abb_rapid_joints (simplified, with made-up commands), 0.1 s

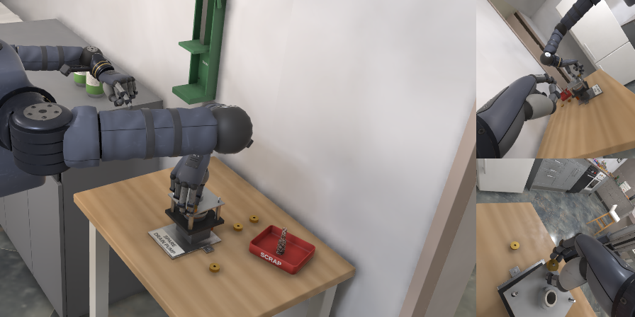R joints 92 25 -114 86 112 -99 -151, 455 -173 131, 0 1 -100, -88 -48 -1, 28, tips 15 25 124, 23 68 125, 7 69 126, -10 40 66, -21 39 60. L joints 41 57 -45 83 142 -72 -88, 501 222 200, 3 -64 -77, -3 77 -64, 0, tips 32 -78 95, 29 -109 121, 6 -40 64, -10 -38 59, -22 -37 55. Torso joints 792. Camera -302 -1082 958, 61 62 -50, 76 -64 12
T_ROB_R: MoveAbsJ [91.9,25.2,-113.6,85.9,112.1,-99.3,-151.4], v10, fine, tool0;
T_ROB_R: g_MoveTo 27.9;
T_ROB_R: Set_thumb [15.1,25.4,124.0];
T_ROB_R: Set_index [23.4,67.9,125.1];
T_ROB_R: Set_middle [6.6,68.6,125.5];
T_ROB_R: Set_ring [-9.8,40.4,65.8];
T_ROB_R: Set_little [-21.0,39.1,59.6];
T_ROB_L: MoveAbsJ [40.6,57.1,-45.1,82.7,142.4,-71.6,-88.3], v10, fine, tool0;
T_ROB_L: g_MoveTo 0.0;
T_ROB_L: Set_thumb [32.4,-78.0,94.7];
T_ROB_L: Set_index [29.1,-109.4,121.1];
T_ROB_L: Set_middle [5.7,-40.4,63.8];
T_ROB_L: Set_ring [-9.6,-37.6,59.2];
T_ROB_L: Set_little [-21.5,-37.5,54.7];
Set_torso [791.7];

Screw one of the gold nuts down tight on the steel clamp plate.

T_ROB_R: MoveAbsJ [93.1,23.3,-114.9,89.6,105.4,-101.4,-161.4], v150, fine, tool0;
T_ROB_R: g_MoveTo 28.2;
T_ROB_R: Set_thumb [14.9,26.1,124.0];
T_ROB_R: Set_middle [6.6,68.5,125.6];
T_ROB_R: Set_little [-20.7,39.1,59.7];
T_ROB_L: MoveAbsJ [40.7,57.1,-45.1,82.8,142.4,-71.5,-88.2], v10, fine, tool0;
T_ROB_L: Set_thumb [32.6,-78.7,94.0];
T_ROB_L: Set_index [29.0,-109.9,121.9];
T_ROB_L: Set_middle [5.7,-40.4,63.7];
T_ROB_L: Set_ring [-9.6,-37.7,59.0];
T_ROB_L: Set_little [-21.3,-37.5,54.7];
